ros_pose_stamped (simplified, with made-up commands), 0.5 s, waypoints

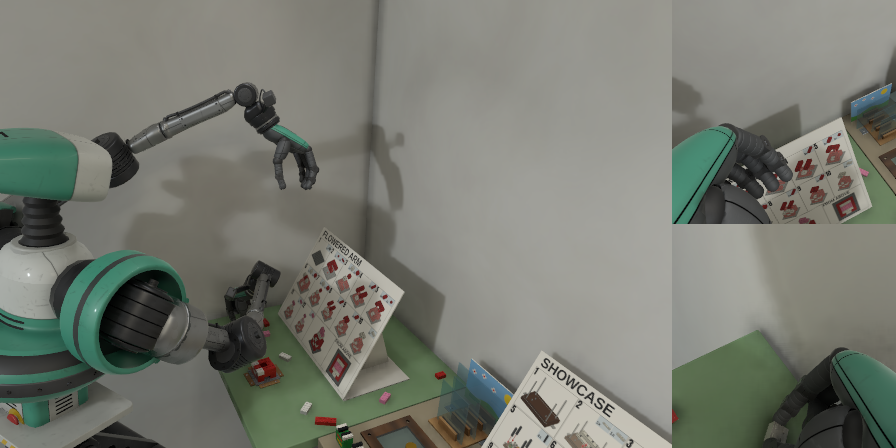R 561 43 19, 1 3 -100, 17 99 3, 3, tips 15 33 124, 16 58 125, 7 44 68, -10 40 60, -21 40 54. L 510 -197 499, -27 -22 -94, -82 57 10, 45, tips 15 -17 124, 21 -77 125, 4 -77 125, -13 -77 122, -28 -80 109. Base. Camera -427 -862 878, 79 47 -38, 52 -85 3
right_pose: {position: {x: 0.5607, y: 0.0425, z: 0.0192}, orientation: {x: 0.085, y: 0.996, z: 0.015, w: 0.003}}
right_gripper: {position: 0.0034}
right_thumb: {thumb_x: 0.0150, thumb_y: 0.0326, thumb_z: 0.1243}
right_index: {index_x: 0.0157, index_y: 0.0584, index_z: 0.1253}
right_middle: {middle_x: 0.0065, middle_y: 0.0437, middle_z: 0.0675}
right_ring: {ring_x: -0.0096, ring_y: 0.0402, ring_z: 0.0600}
right_little: {little_x: -0.0211, little_y: 0.0397, little_z: 0.0542}
left_pose: {position: {x: 0.5098, y: -0.1970, z: 0.4992}, orientation: {x: 0.464, y: -0.867, z: 0.034, w: 0.176}}
left_gripper: {position: 0.0449}
left_thumb: {thumb_x: 0.0152, thumb_y: -0.0171, thumb_z: 0.1243}
left_index: {index_x: 0.0208, index_y: -0.0771, index_z: 0.1249}
left_middle: {middle_x: 0.0037, middle_y: -0.0768, middle_z: 0.1250}
left_ring: {ring_x: -0.0129, ring_y: -0.0774, ring_z: 0.1217}
left_little: {little_x: -0.0279, little_y: -0.0796, little_z: 0.1094}
base: {forward: 0.0000, left: 0.0000, turn_left: 0.000}

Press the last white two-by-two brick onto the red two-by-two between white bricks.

right_pose: {position: {x: 0.5316, y: 0.0032, z: 0.0545}, orientation: {x: 0.314, y: 0.949, z: 0.019, w: 0.003}}
right_gripper: {position: 0.0000}
right_thumb: {thumb_x: 0.0159, thumb_y: 0.0433, thumb_z: 0.1207}
right_index: {index_x: 0.0178, index_y: 0.0474, index_z: 0.1213}
right_middle: {middle_x: 0.0066, middle_y: 0.0448, middle_z: 0.0631}
right_ring: {ring_x: -0.0105, ring_y: 0.0420, ring_z: 0.0565}
right_little: {little_x: -0.0213, little_y: 0.0412, little_z: 0.0510}
left_pose: {position: {x: 0.5095, y: -0.1972, z: 0.4995}, orientation: {x: 0.464, y: -0.868, z: 0.034, w: 0.176}}
left_gripper: {position: 0.0451}
left_thumb: {thumb_x: 0.0151, thumb_y: -0.0172, thumb_z: 0.1243}
left_index: {index_x: 0.0208, index_y: -0.0776, index_z: 0.1248}
left_middle: {middle_x: 0.0037, middle_y: -0.0767, middle_z: 0.1249}
left_little: {little_x: -0.0280, little_y: -0.0793, little_z: 0.1093}
base: {forward: 0.0001, left: 0.0000, turn_left: 0.000}
